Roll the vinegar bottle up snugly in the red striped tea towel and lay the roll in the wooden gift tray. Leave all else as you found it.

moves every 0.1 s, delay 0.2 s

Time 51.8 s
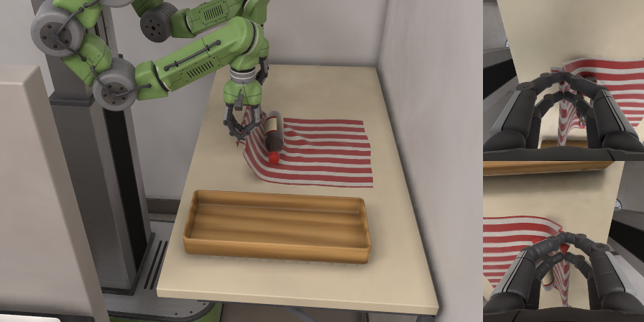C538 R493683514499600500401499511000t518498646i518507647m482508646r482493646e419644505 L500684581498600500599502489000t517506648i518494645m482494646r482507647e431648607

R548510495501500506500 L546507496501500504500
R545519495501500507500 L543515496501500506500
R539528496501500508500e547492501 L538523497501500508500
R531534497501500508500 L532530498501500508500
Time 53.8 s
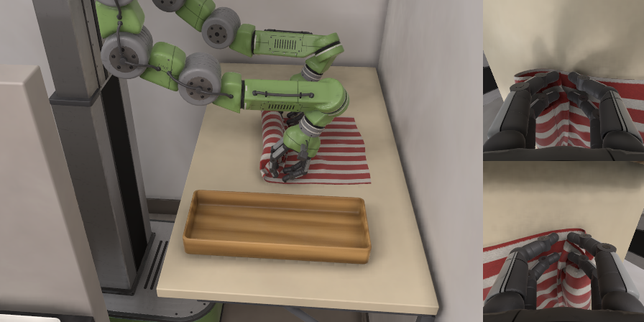C538 R516713510458591505410458510014t518485646i518515647m482516647r482483647e466642506 L524713580458591505590543491016t518515646i518483647m482483647r482516646e475648595

R498501501 Li500502500
Lt500498499i500507498m500507498r500494498
Rt500497501 Lt500494498i500512496m500511496r500489496
Li500509497r500491497
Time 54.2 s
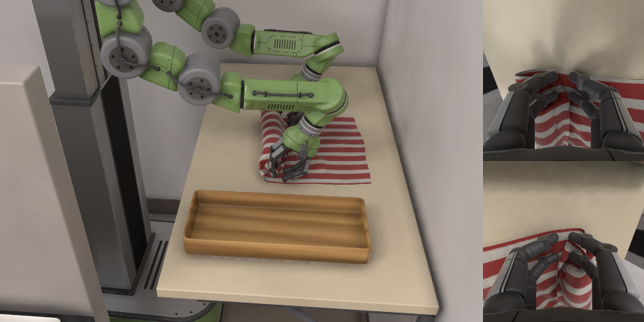C538 R516713510458591504410458510014t518486646i518516647m482516647r482484646e466642506 L524713580458591505590542491015t518515646i518484646m482483646r482516646e475648595

Lt500497500i500504499m500505499r500496499
Lt500506502i500492503m500492503r500508503
Rt500496501 Li500491503
R499499500t500493501i500504500m500503500r500497500 Lt500507502i500491503m500491503r500509503
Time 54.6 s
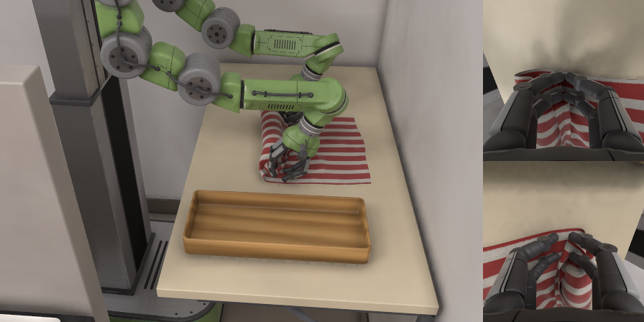C538 R516713510458591504410458510014t518485646i518516647m482516647r482484647e466642506 L524713580458591505590543491001t518510644i518493644m482492644r482508643e475648595

R499496500500500499500t500486501i500509500m500508500r500491500 L500497500t500510501i500489501m500490501r500510501
R501490500500500497500t501481500i500512500m500511500r500488500 L501493500500500498500t500517501i500487500m500487500r500513500
R504481500500500494500t501483500 L502488500499500496500t500518500m500489500r500511500
R505474500499500492500t500494500 L503483500499500495500t500512500i500493500
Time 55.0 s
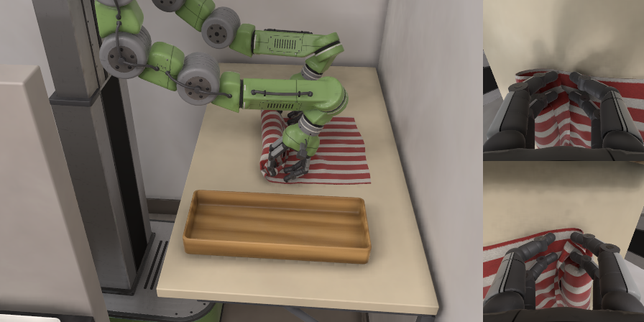C538 R516712510459591504409459510028t518477647i518521647m482520646r482480647e465642506 L524713580458591505590542491022t518519646i518481647m482481647r482519647e475648595

R503470504499500490500t499503500 L503479500499500494500t500501500
R500470509499500488500t499506500m500501500 L504477500500500493500t500496500
R493476518499500487500t500505500 L505477500500500493500t500495500
R486483527499500487500 L506478502499500493500
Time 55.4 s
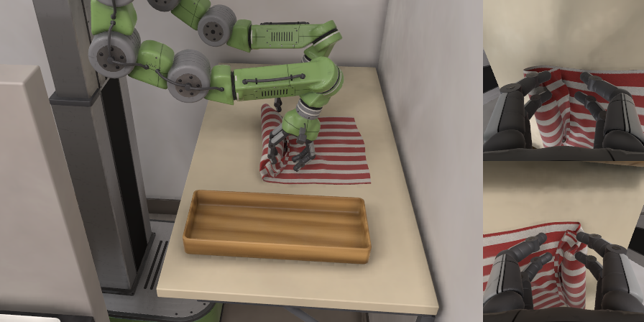C538 R518701511471596503405471510044t518468647i518528647m482527647r482472647e460640507 L526705580466594504593535490043t518532646i518472647m482472647r482528646e473647596

R478490537499500486500 L507480507499500493500
R474494542499500485500 L509483512500500493500
R471497545499500485500 L511487519500500494500
R471499544499500486500 L512491524499500494500
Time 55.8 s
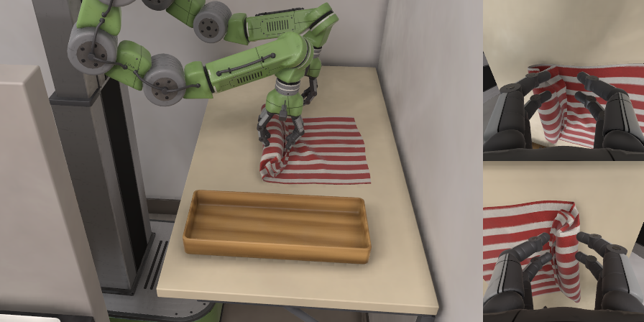C538 R512695524492600501401492511040t519472647i518528647m482528647r482472647e445643509 L529697581476597503596524490040t518528646i518472647m482472647r482528646e470644597

R470503540499500487500 L513493527499500494500
R471508535499500487500 L513493526500500494500
R474512528500500489500 L511494524500500494500
R478513521500500491500 L509495520500500495500
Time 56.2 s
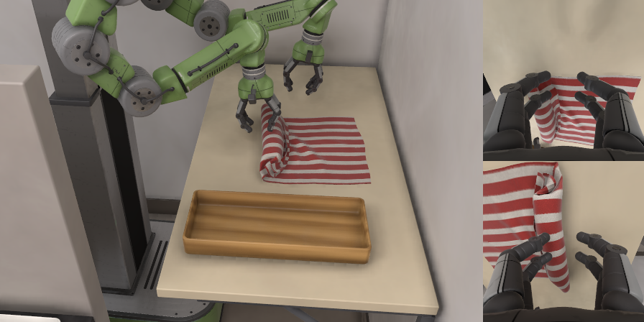C538 R500696543516599497402516511040t519472647i518528647m482528647r482472647e426651505 L536693593485599501598515490040t518528646i518472647m482472647r482528646e470644600

R484511514501500494500 L506496515500500497500
R489508508501500496500 L504497509500500498500
L502498504
L500499501
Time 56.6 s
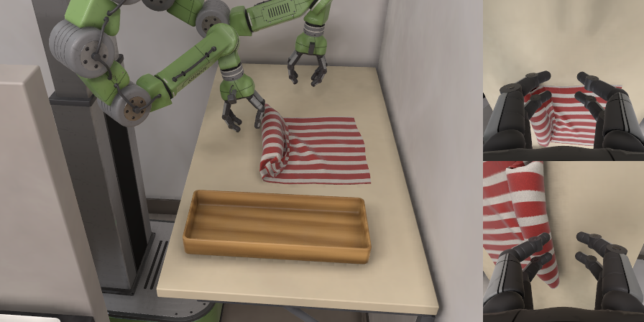C538 R494700550525597497404525511040t519472647i518528647m482528647r482472647e422653501 L539691599490600501599510490040t518528646i518472647m482472647r482528646e470645602

hold
hold
hold
hold
hold
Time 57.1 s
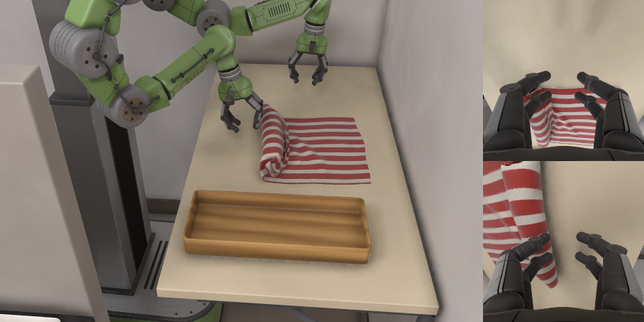C538 R493701550526597498404526511040t519472647i518528647m482528647r482472647e422653500 L540691600491600501599509490040t518528646i518472647m482472647r482528646e470645602

R499499499 L498499500
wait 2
R500500499
R502505496500498500500
R506509492500497500500
R513510491500497500500
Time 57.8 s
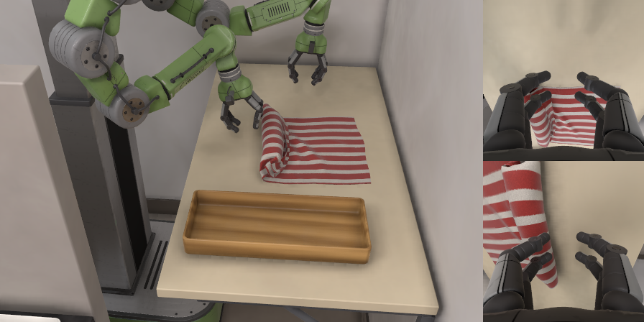C538 R493701550526597498404526510040t519472647i518528647m482528647r482472647e421653500 L539691600491600501599509490040t518528646i518472647m482472647r482528646e470645602

R520508492500497500500
R528502495
R535495497
R539495498
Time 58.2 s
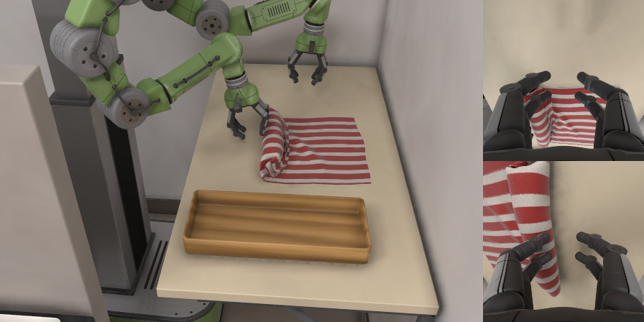C538 R498704547525597499403525506040t519472647i518528647m482528647r482473646e422654501 L539691600491600501599509490040t518528646i518472647m482472647r482528646e470645602

R539497498
R538500498
R536503498r500496502
R534501497
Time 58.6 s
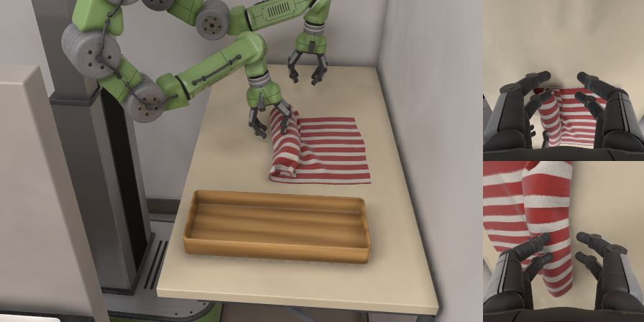C538 R516702546526597499404526506039t519473646i518528647m482528647r482474646e435654510 L539691600491600501599509490040t518528646i518472647m482472647r482528646e470645602

R533495497
R535491498r500501500 L499499499
R536491498r500501499
R536493498
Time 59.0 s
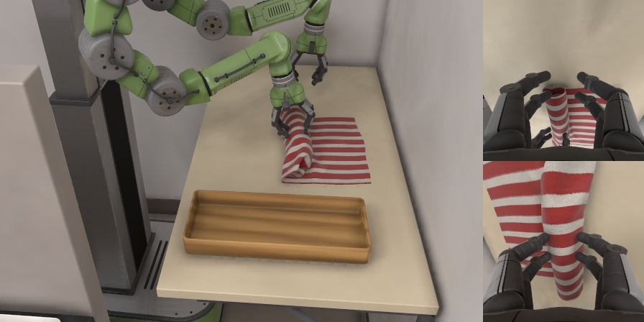C538 R532701544525597499403525506040t519472647i518528647m482528647r482471647e448652515 L540691600491600501599509490040t518528646i518472647m482472647r482528646e470645602

R531494499
R515491499500500499500
R495487500500500498500t500497500i500503500m500503500r500498500
R474489500500500497500t500495500i500505500m500505500r500495500
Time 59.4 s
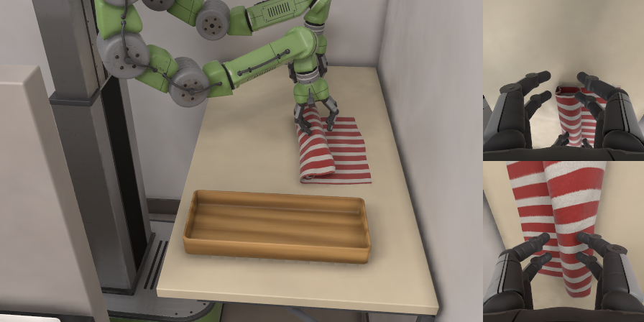C538 R545699544525597499403525506040t519472647i518528647m482528647r482472647e458649517 L539691600491600501599509490040t518528646i518472647m482472647r482528646e470645602

R461493501500500496500
R462497501499500497500r500497500
R472498501500500498500
R486499500500500499500
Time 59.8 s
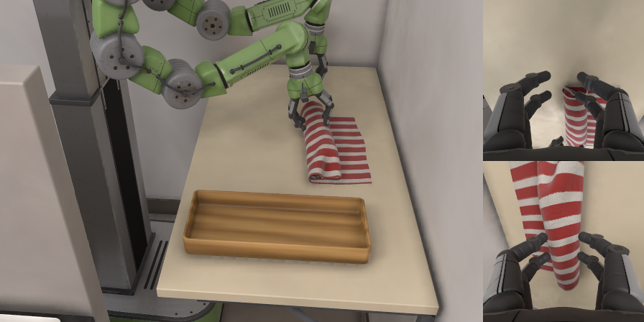C538 R538695544529596499404529506048t519468647i518532647m482532647r482468646e450651515 L539691600491600501599509490040t518528646i518472647m482472647r482528646e470645602

hold
hold
hold
R498499500
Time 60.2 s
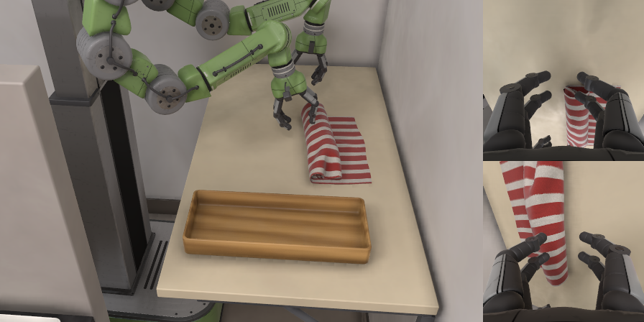C538 R530694545531595498405531506050t519467647i518533647m482533647r482467646e443652513 L539691600491600501599509490040t518528646i518472647m482472647r482528646e470645602

R496503500
R492510502
R489520504500501500500
R487530505
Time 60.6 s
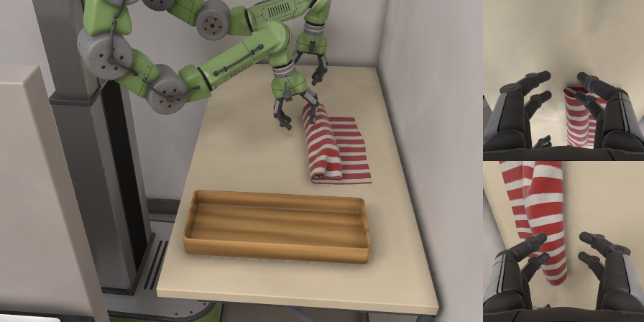C538 R530695545531595498405531506050t519467647i518533647m482533647r482467646e442653513 L539691600491600501599509490040t518528646i518472647m482472647r482528646e470645602

R492530504500501500500
R504521502
R517507500
R526495498
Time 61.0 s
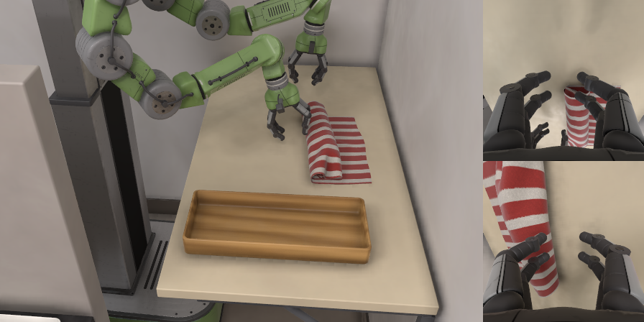C538 R526706547530595498405530507050t519467647i518533647m482533647r482467646e439655512 L539691600491600501599509490040t518528646i518472647m482472647r482528646e470645602

R532488497
R536487497
R538491497
R540495497r500498501
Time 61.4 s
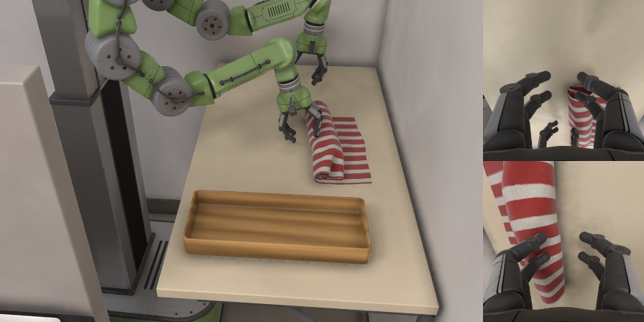C538 R536706546530595498405530507050t519467647i518533647m482533647r482468646e448654515 L539691600491600501599509490040t518528646i518472647m482472647r482528646e470645602

R540501497r500497501
R539505496
R537503497
R533496497
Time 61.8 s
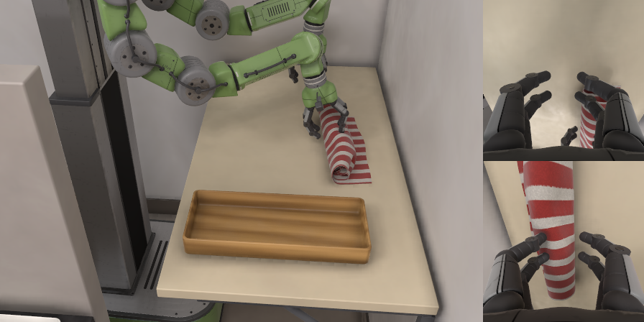C538 R553703545531595498405531507050t519467647i518533647m482533647r482466646e462649519 L539691600491600501599509490040t518528646i518472647m482472647r482528646e470645602

R532488498t500501500r500501500
R533486497
R530485497t500495500i500506500m500505500r500496500
R522483499500500501500t500489500i500511500m500510500r500490500
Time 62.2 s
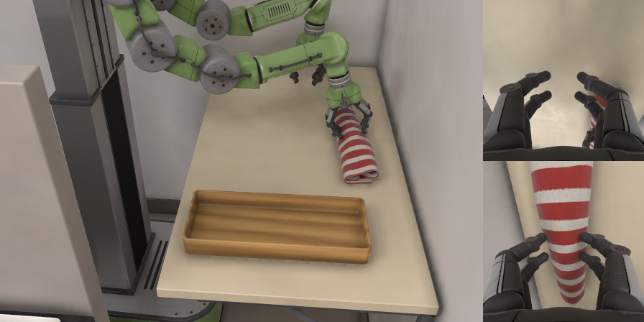C538 R569702544530595498405530507050t519467647i518533647m482534647r482466647e476642521 L540691600491600501599509490040t518528646i518472647m482472647r482528646e470645602

R508485500501500505500t500484500i500516500m500516500r500484500
R493489502501500510500t500484500i500517500m500517500r500483500
R484495503501500513500t500489500
R485498503501500512500
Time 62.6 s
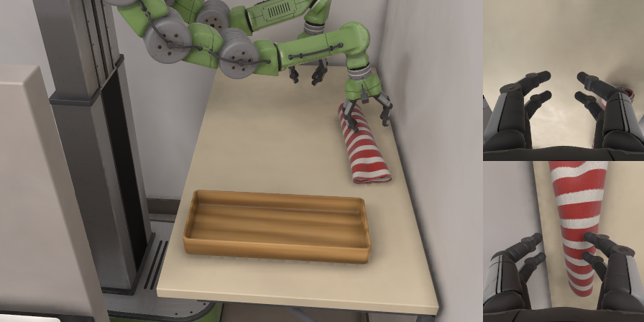C538 R578695543525597498403525507074t519454647i518545647m482545647r482455647e488632523 L540691600491600501599509490040t518528646i518472647m482472647r482528646e470645602

R488500502500500509500
R493499501500500504500
R497499500
hold
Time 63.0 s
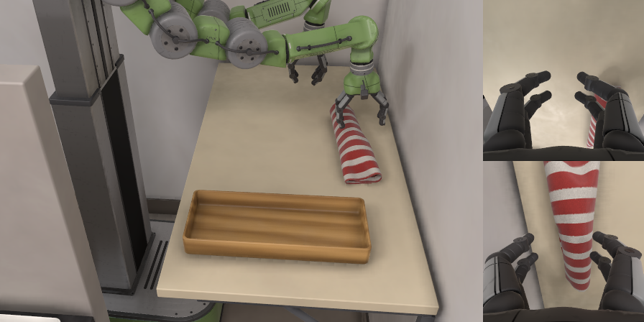C538 R572695545510599499401510507091t519446647i518554647m482554647r482447647e491628524 L539691600491600501599509490040t518528646i518472647m482472647r482528646e470645602

hold
hold
hold
hold
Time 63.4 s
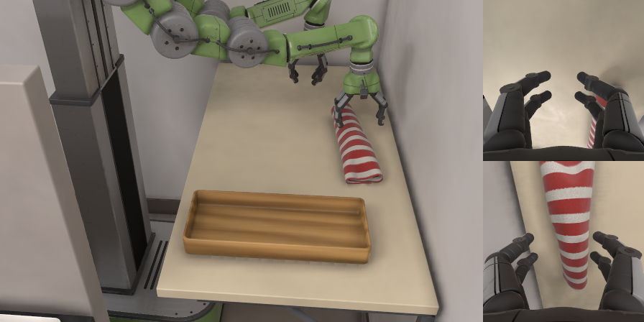C538 R572695545510599499401510507092t519446647i518554647m482554647r482446647e491628524 L539691600491600501599509490040t518528646i518472647m482472647r482528646e470645602

R499498499
hold
R498499499
hold
Rt500504500i500499500m500498500r500502500
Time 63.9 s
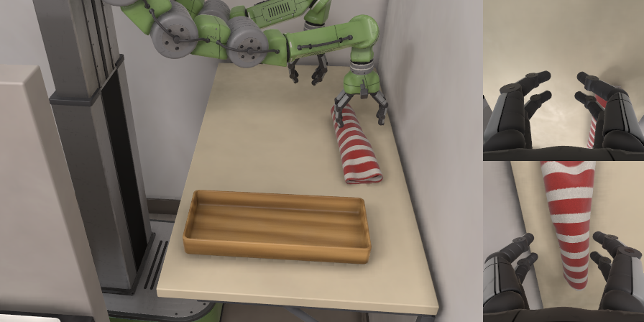C538 R572694545510599499401510507092t519446647i518554647m482554647r482446647e491628524 L539691600491600501599509490040t518528646i518472647m482472647r482528646e470645602

R492502500500500498500t500509500i500493500m500493500r500507500
R483507500500500496500t500513500i500489500m500488500r500511500
R472512499500500494500t500509500i500489500m500488500r500512500
R464515499499500492500t500505500i500489500m500488500r500512500
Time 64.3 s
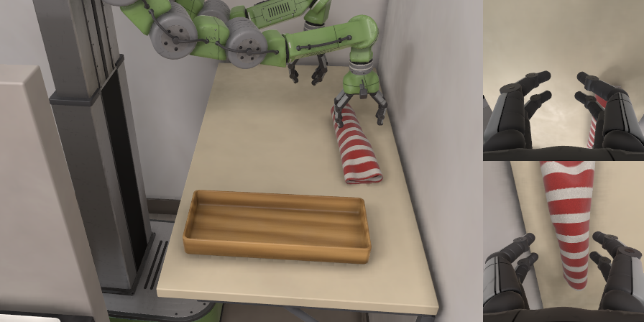C538 R570696545512599499401512507083t519452647i518551647m482550647r482450647e486632523 L540691600491600501599509490040t518528646i518472647m482472647r482528646e470645602

R460517499499500491500t500503500i500488500m500489500r500511500
R461517499500500491500t500503500i500495500m500495500r500505500
R469518499500500493500t500504500i500495500m500495500r500505500
R480518499500500494500t500505500i500497500
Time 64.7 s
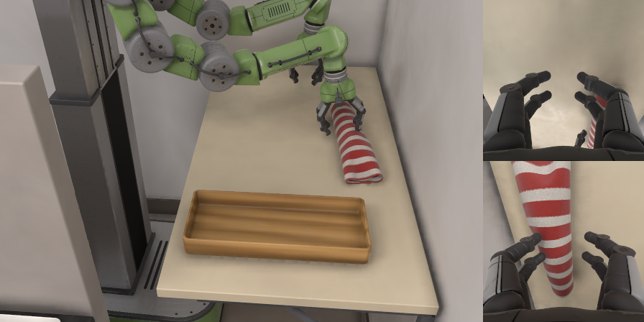C538 R558701545522598498403522507064t519459647i518539647m482538647r482462647e471644521 L539691600491600501599509490040t518528646i518472647m482472647r482528646e470645602

R498513499t500505500
R513504499t500503499i500496499m500496499r500504499
R524492499t500507499i500489498m500490498r500510498
R525487498t500499500i500502500m500503500r500496500
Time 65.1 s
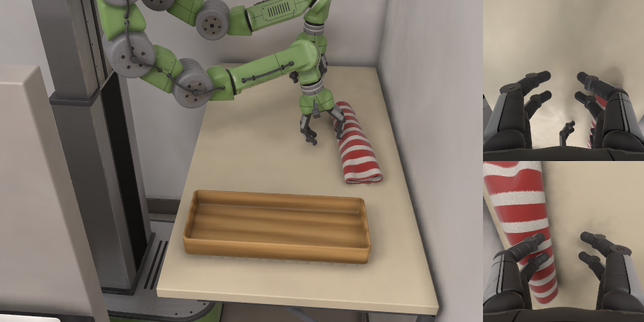C538 R551708545531595498405531507053t519465647i518534647m482533647r482467647e461650519 L539691600491600501599509490040t518528646i518472647m482472647r482528646e470645602

R522481498500500502500t500492501i500511501m500511501r500488501
R518478499500500504500t500484501i500519501m500519501r500481501
R521479501500500508500t500482500i500520500m500519500r500480500
R525482501501500512500t500486500i500515500m500515500r500485500
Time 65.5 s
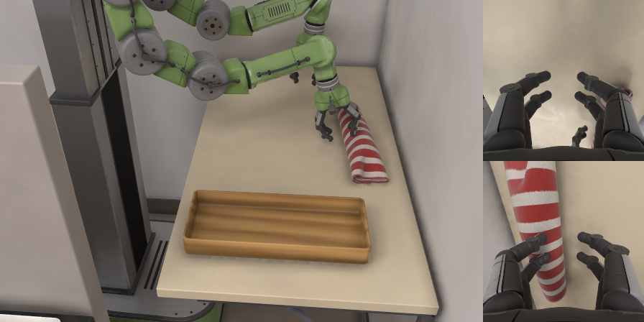C538 R560703544529596498405529507052t519465647i518533647m482533646r482467646e469646520 L540691600491600501599509490040t518528646i518472647m482472647r482528646e470645602

R523485501501500512500
R517488500500500509500
R508493500500500505500
R502496500t500500499i500501499
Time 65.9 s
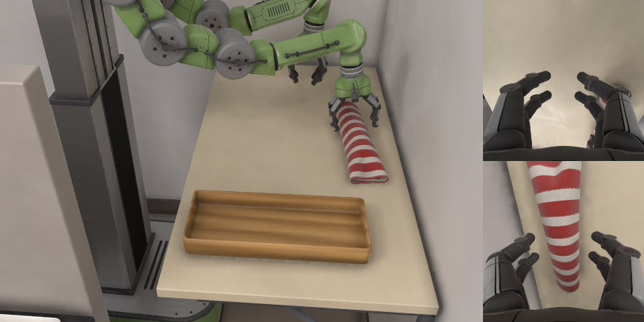C538 R570696545513599499401513507091t519447647i518553647m482553647r482447647e489629524 L540691600491600501599509490040t518528646i518472647m482472647r482528646e470645602

hold
hold
R497503499
R496507499500499500500
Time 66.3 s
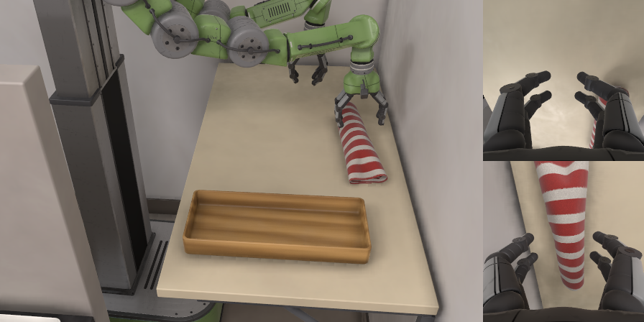C538 R572694545510599499401510507092t519446647i518554647m482554647r482446647e491627524 L539691600491600501599509490040t518528646i518472647m482472647r482528646e470645602

R494513499500497500500
R494517499500497500500t500502500i500498500m500498499r500502499
R495521499500498500500t500504501i500494501m500496500r500504500
R497523500500498500500t500501500i500498500m500499500r500501500
